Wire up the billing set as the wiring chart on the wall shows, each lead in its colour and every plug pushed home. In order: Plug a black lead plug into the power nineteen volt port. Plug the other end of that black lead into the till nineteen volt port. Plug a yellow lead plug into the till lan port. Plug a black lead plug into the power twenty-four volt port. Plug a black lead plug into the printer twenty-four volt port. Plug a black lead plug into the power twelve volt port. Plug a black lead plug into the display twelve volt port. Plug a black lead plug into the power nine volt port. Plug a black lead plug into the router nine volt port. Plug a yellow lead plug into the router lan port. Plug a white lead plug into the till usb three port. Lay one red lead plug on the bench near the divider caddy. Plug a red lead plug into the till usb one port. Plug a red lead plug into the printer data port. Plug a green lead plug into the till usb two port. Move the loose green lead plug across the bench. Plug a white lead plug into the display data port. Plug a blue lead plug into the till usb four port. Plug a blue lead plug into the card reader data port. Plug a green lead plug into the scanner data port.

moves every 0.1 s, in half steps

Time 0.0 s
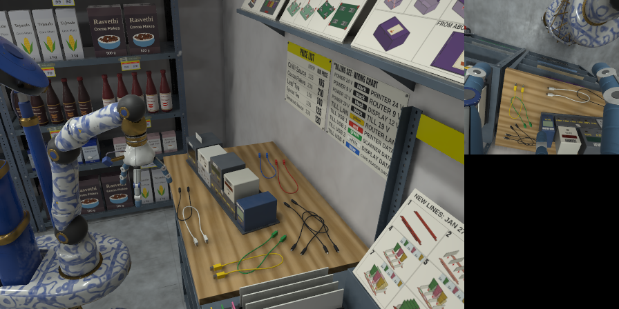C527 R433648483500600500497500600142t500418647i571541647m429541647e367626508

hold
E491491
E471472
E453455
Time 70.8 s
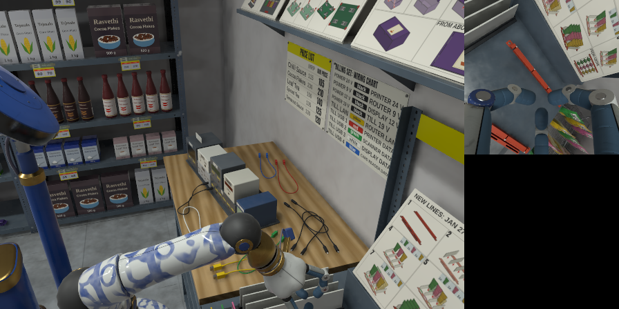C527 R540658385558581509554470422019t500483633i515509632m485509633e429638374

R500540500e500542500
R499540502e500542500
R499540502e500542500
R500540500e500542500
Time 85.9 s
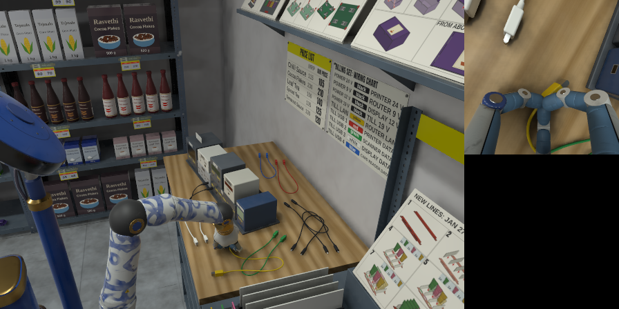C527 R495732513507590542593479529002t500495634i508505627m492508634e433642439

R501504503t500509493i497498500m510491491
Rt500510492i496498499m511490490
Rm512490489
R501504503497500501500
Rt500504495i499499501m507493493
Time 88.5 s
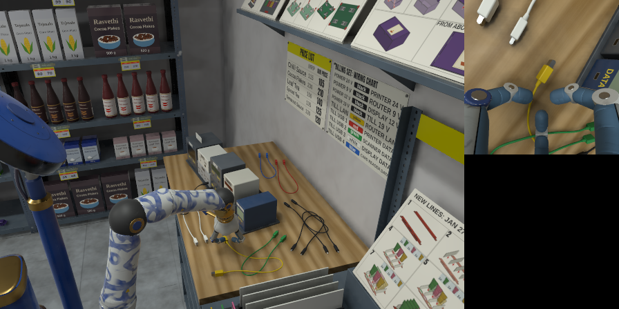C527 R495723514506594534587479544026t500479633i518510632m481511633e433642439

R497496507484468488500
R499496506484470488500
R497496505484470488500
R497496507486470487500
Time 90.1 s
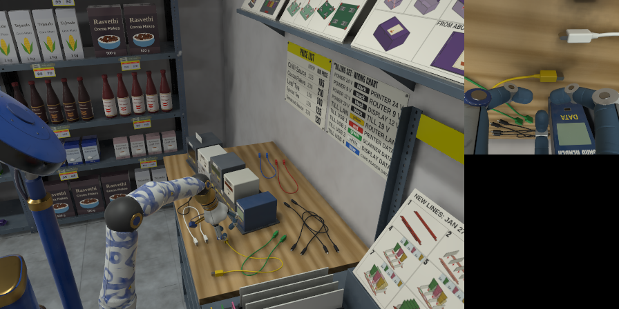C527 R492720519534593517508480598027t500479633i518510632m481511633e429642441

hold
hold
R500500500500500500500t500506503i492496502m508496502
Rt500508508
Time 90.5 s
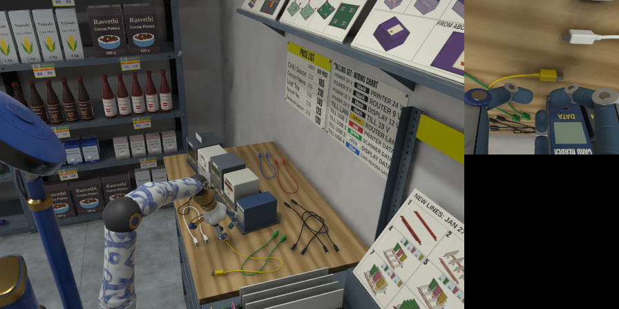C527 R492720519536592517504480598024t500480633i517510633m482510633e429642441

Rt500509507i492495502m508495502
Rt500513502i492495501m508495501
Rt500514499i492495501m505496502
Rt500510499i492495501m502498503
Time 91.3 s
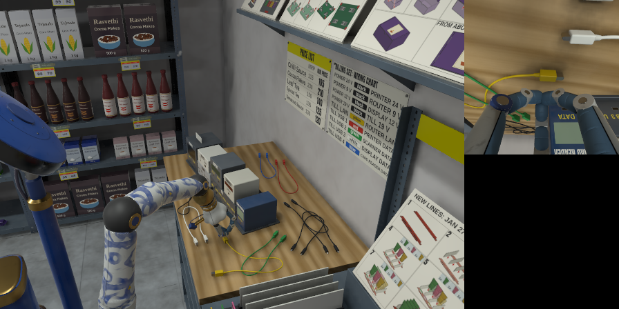C527 R492720519536592517504480598000t500494643i505504640m490506641e429642441

Rt500502500i499498502m496502504
Rt500500501i501499503m497502503
R497500501t500499502i502500503
R487508500500506500500
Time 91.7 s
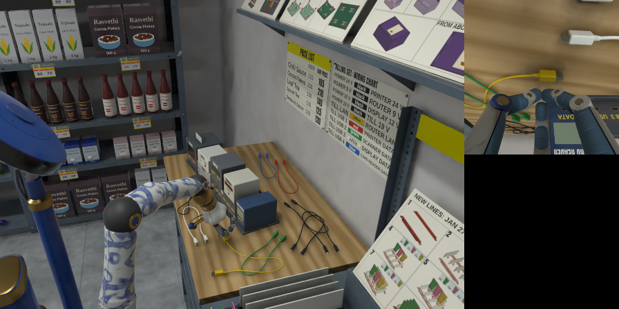C527 R492720519536592517505480598006t500492646i507505646m485508646e428642441

R476518500500512500500
R475522502500512500500
R482524500500508500500
R491522500
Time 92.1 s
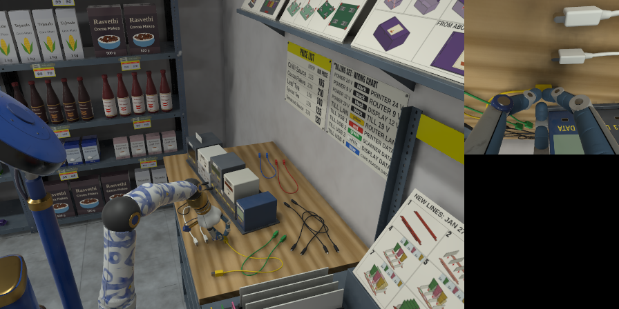C527 R487726519537592514512480597007t500492647i507505646m485509646e428642441

R500518500
R506512501
R510506502
R507504503
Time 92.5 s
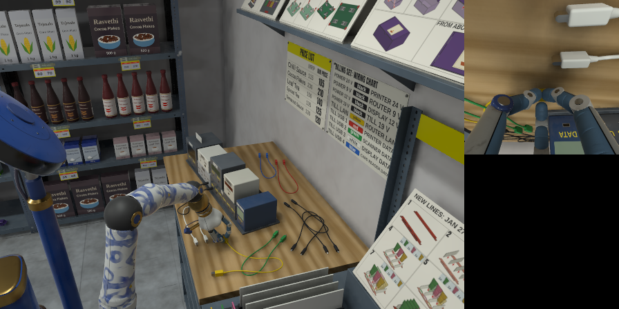C527 R488728519537592514512480597007t500492647i507505646m485509646e429642443

R504506502
hold
R500504500
Rm502500501
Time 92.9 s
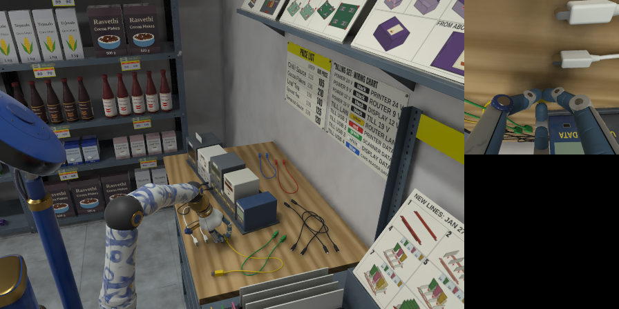C527 R489728520537592515512479597008t500492647i507505646m484509647e429642443

Rm503499501
Rm505498500
R500502500499500502500m507497498
R504500502493500514500m510495496
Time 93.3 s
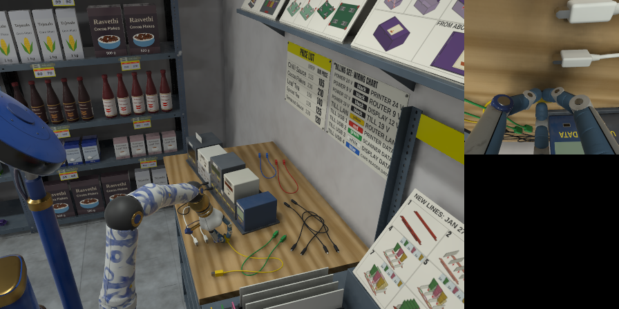C527 R489728519536592514512480597008t500492647i507505646m484510648e429642443

R507496503488500530500m511495494
R509496504488500536500m509495494
R511498505488500536500i498499500m506497495
R513498506485500537500i498499500m498501499
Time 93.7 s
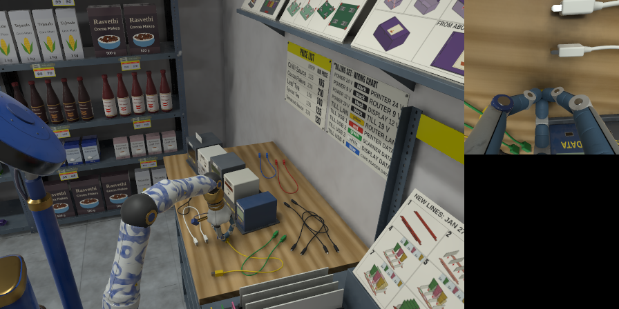C527 R490727520512599504516494598001t500492647i507504647m493505642e437646450

R513496506485498537500i499499500m494503503e551534552
R511498505488498536500m493503504e551540551
R511498505488500536500
R514500504487500532500m494503504
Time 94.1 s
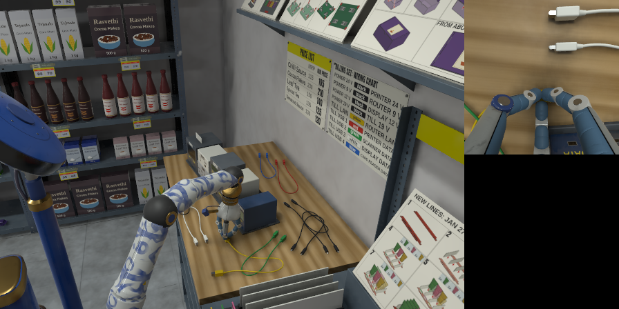C527 R492726521485599494516508598005t500492647i507504647m488507645e448654461

R512502503490500526500m493504505
R508502502495500515500m492504505
R508504502m491505505
R509500504499500502500m498501501
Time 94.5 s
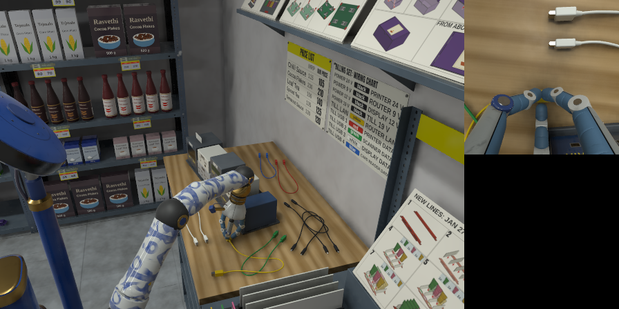C527 R494726522476597491515513598011t500492647i507504647m479512650e455661466

R511498505m503498498
R509502504m505497497
R506504501501500498500m504498497
R504506502506500487500
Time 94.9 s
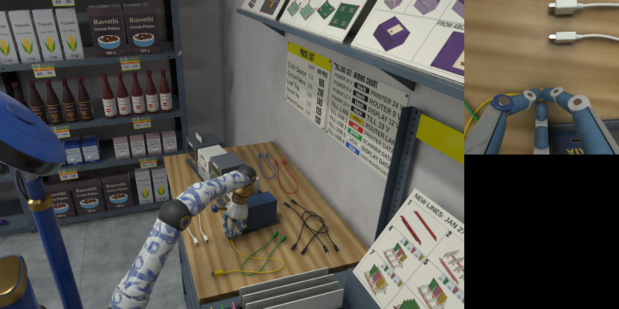C527 R496727522476597491515513598008t500492647i507504647m484509647e457662467

R500506500507500475500
R497502501499500469500i499501500m501500500
R498502504488498470500
R499502502490498480500i499502500
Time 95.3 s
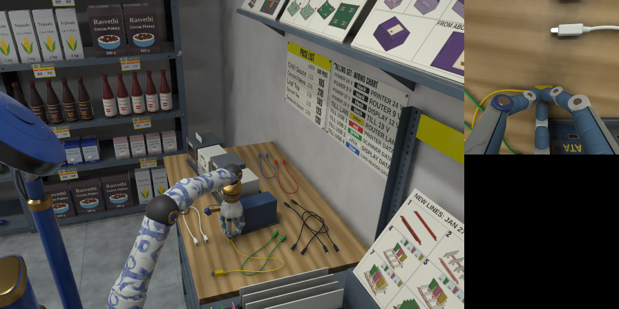C527 R496727523496599490516511598007t500491647i507503646m485509647e449657465

Ri499503501
Ri499504501
R502502501498500499500i500504502
hold
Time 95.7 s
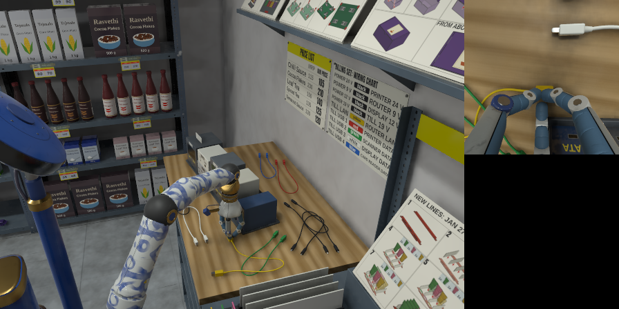C527 R496727523500599488516512598006t500491647i506504646m485509647e448656465

Ri502504502
R503504499t500498498i507505496m498501494
R504512497504502497500t500491490i519509483m496502486
R505520494506502492500t500488486i521510481
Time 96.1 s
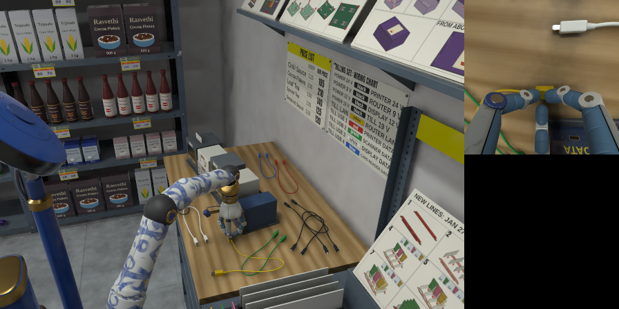C527 R497729522501599490517510598016t500487640i515509636m484509637e447656465

R506516492507500494500t500487488i514507487
R504510495507500499500t500493495i502501499
R505506498508500502500t500499498i496498504
R505504498507500503500t500500501
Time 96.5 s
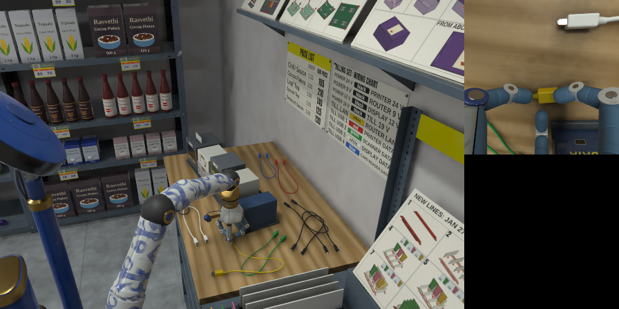C527 R498731522502600495517504599029t500479632i521512631m481511633e447654462

R505502498509500504500
R504502497509500504500t500499501i498499502
R502500496505508503500
R499502497504516502500
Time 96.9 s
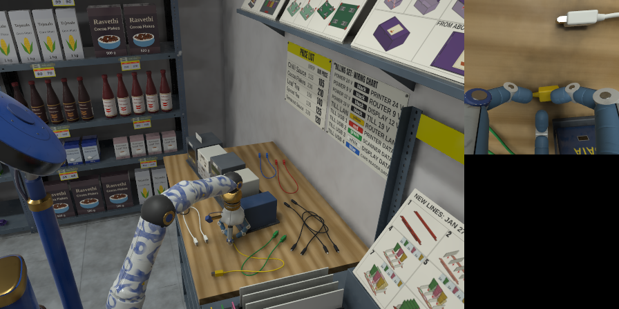C527 R498731521499600501521500598027t500478633i519510632m481511633e447653460

R497502496504518502500t500500499i499500501
R497502496504520502500
R497502496505520503500
R499504497507518503500
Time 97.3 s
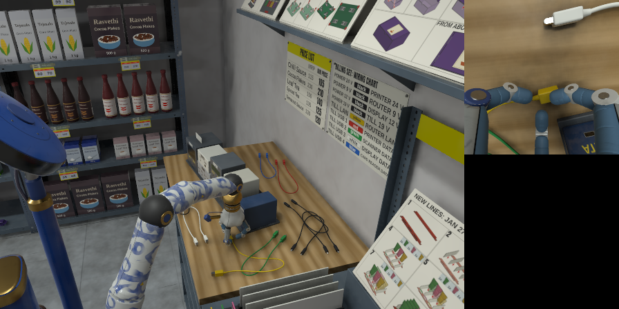C527 R497731521498600504533497594026t500478632i517510632m481511633e446652458

R499504497509518504500i501501502
R497504496509520504500i502501502
R497504496510518507500
R496504498514516509500i503501502
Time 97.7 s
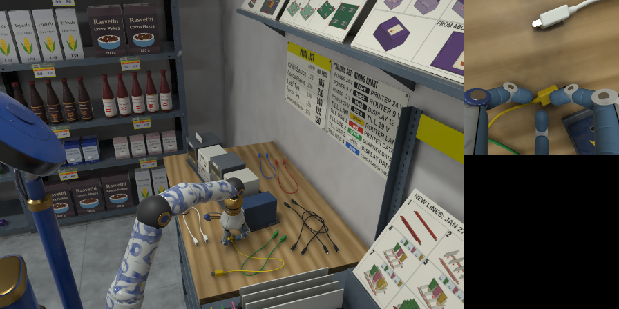C527 R497732520495599513548491587026t500478632i517510632m481511633e446650455

R496506498514518509500
R498506499514518509500i504501502
R498506499515516509500
R496506498517516510500i504502503
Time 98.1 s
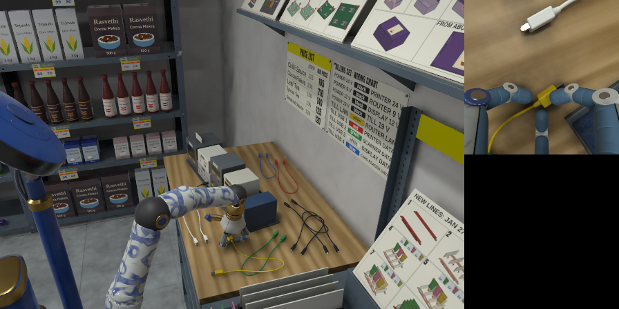C527 R496732520491596526560485579027t500478632i518510632m481511633e445649451

R496506500517516510500i504502503
R497506501517514510500
R497506501512510508500i504502503
hold
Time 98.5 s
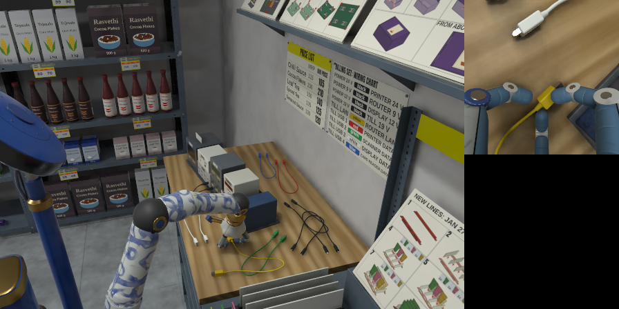C527 R496733520488593536567481571028t500478632i519511632m481511633e445648448

R499502502500500500500
R499502502i503501503
R499502502500498500500t500502501i500500502m502499500
R504500502505486503500t500505500i496498500m505497499
R509498500513476506500i495497500m505497500
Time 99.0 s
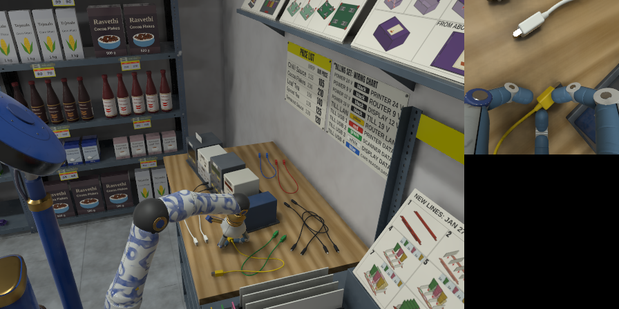C527 R496732521487592537566481572027t500479633i520511633m482511633e446648448

R510500498516480508500t500504500i495497499m504497500
R504500495516492508500t500503500i495497499m504497500
R502500496513498506500t500503500i495497499m504497500
R502500496511500505500t500504500i495497500m505498500
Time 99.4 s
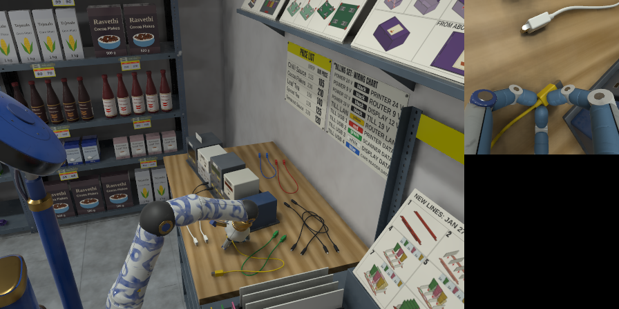C527 R497732520478587545559475577015t500484633i514508633m487507633e450649446

R503500499513500506500t500504500i496498500m505498500
R502500496518500508500t500504500i500501500m500500499
R502502496524500511500t500500499i499499499m502499498
R501502498527500513500t500501498i496498497m504498497
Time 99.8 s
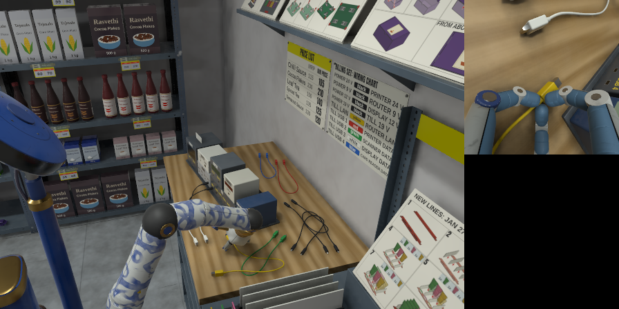C527 R497732520473578557561469573008t500489632i512507633m490506632e452649444

R501500498518500508500t500503497i494496496m507496496
Rt500504498i494496496
R500500500502500501500m506496496
R500500500t500501500i499500501m503497498
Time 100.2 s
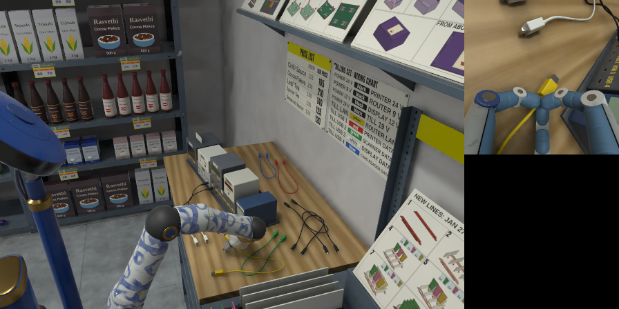C527 R497732520470572563563465570002t500490631i507503629m493505632e454650442

Ri500501501m502497498
Rt500501500
Rt500502499i499500500m503497498
Rt500503499i498499499m505496497
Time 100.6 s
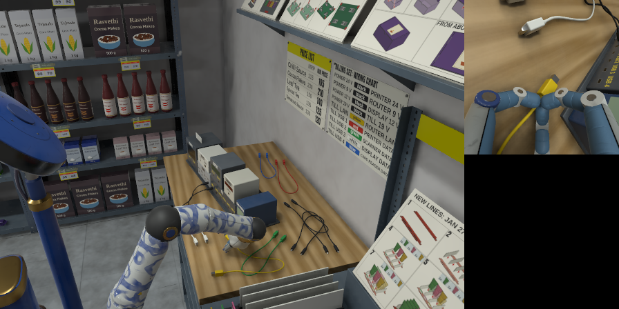C527 R497732520470572563563465570002t500490632i507504630m493505632e454650442

hold
Rt500504498i497499498m505496496
hold
hold
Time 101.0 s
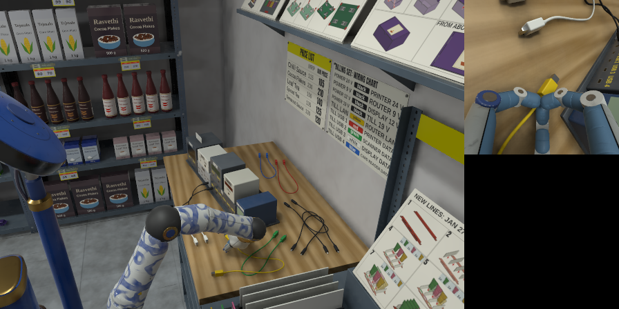C527 R497732520470572563563465570001t500490632i507503630m493505632e454650442

R500488500
R500474500502500501500
R497460505504504502500
R492454512504508502500
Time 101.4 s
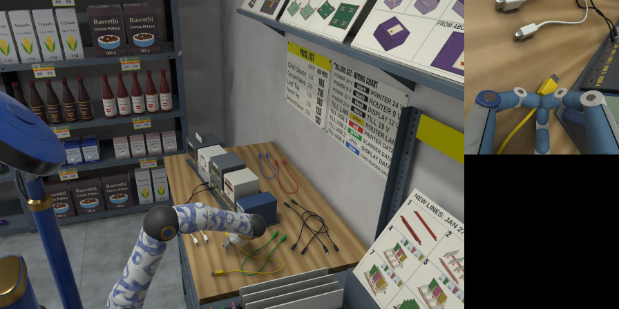C527 R497727520470571564564465569001t500490632i507503630m493505633e452649441

R485460524504516502500
R479470536502524501500
R474476545500530500500
R471480548500532500500
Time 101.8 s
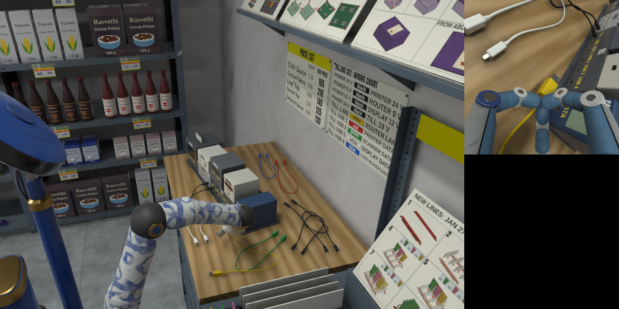C527 R493720528481570569574464557001t500490632i507503630m493506632e444645440

R467482551500534500500t500504498i496498498m506495495
R468484554500536500500t500505497i495498497m507494494
R468484554498536499500t500506496i494497496m509493493
R468484554497538501500t500507496i493496495m510493492
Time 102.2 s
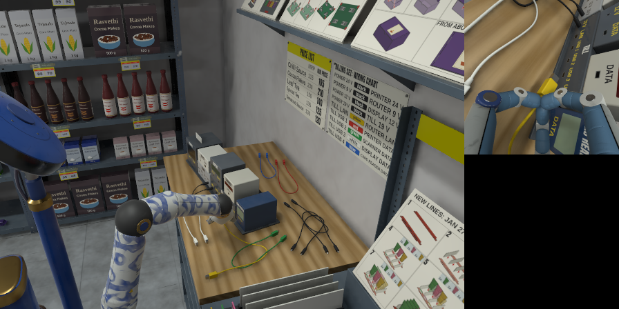C527 R487716540500571571587465536001t500490632i506503630m493505633e435643439

R468484554497538501500t500508495i492496494m511492491
R468486554498538499500t500509494i490495493m512491489
R468490554498536499500m513491489
R470494554498536499500
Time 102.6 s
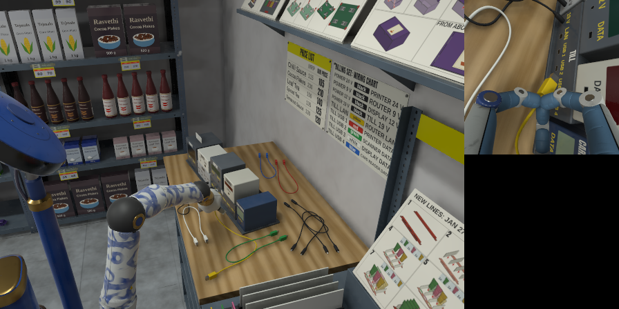C527 R481713551518572567593466511001t500491632i506503630m493506633e430642442

R470498554498538499500t500509494
R470502554500538500500
R470508554501538498500
R472512555499538497500e452522570
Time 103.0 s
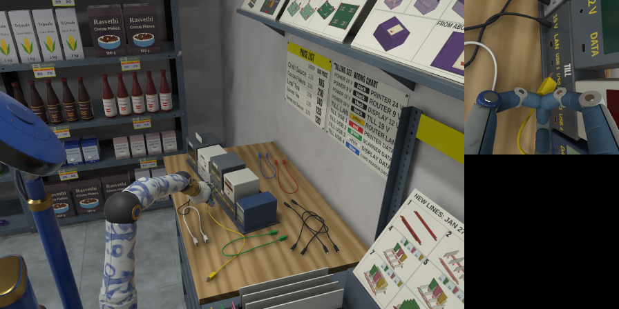C527 R475714562533572561594467489000t500491632i506503631m493506633e424645453

R471510557499538497500e447530577
R469510556498538499500
R470510554498536499500
R471512557499536497500t500508495i491496494m511492491
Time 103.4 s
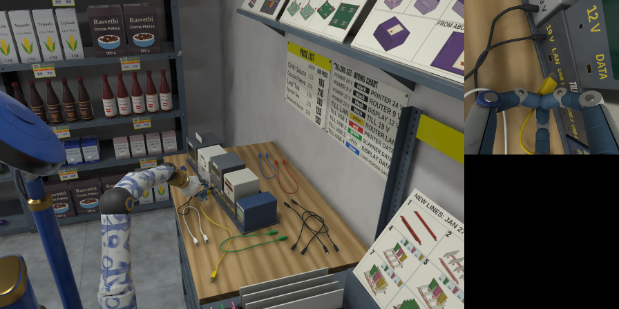C527 R468716575550573547586467461000t500491632i506503631m493506633e415653470

R472512555501536498500t500509494i490495493m512491489
R473516553500534500500t500508495i491496494m511491491
R483522545500528500500t500509494i490495493m513491489
R497530539500520500500i491496493m512491490
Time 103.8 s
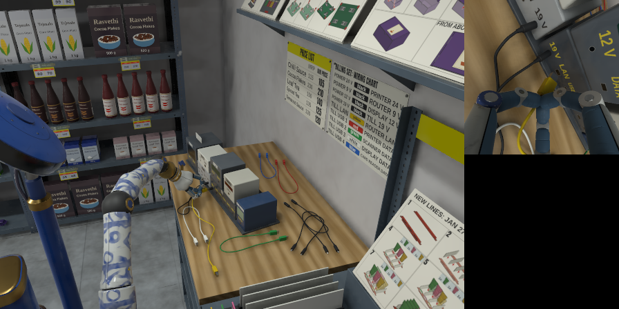C527 R463719585559574534575467443000t500491633i506503631m494506634e410668487

R508532526500510500500t500508495i492496494m511492491
R516530514t500507495i493497495m510492492
R511518505501500498500
Rm510492491
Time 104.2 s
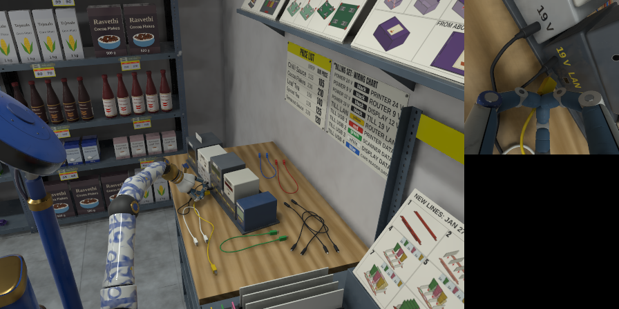C527 R466726590561574529570466437000t500491633i506503631m494506634e411674492

R500498500
hold
hold
R504500497506508501500m510492492
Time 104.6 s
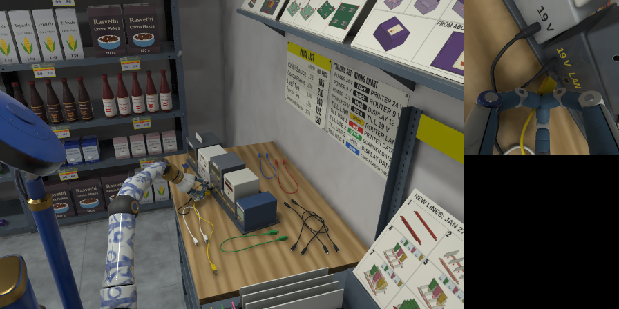C527 R465726590561573529570466437000t500491633i506503631m494506634e411674492

R510500493510518502500m509493492
R511500492512520503500t500506496i494497496
R511502492513520501500m508493493
R510502493511522501500i494498496
